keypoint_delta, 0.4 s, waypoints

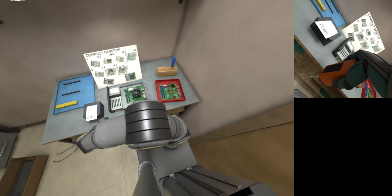R -233 603 152, 19 98 5, -28 1 96, 36, tips 12 14 104, 17 62 105, 4 63 105. Base. Camera 744, 0 86 50, 100 0 0

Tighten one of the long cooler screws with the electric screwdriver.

R501573500495499513502500484t502528493i500482495m500490497
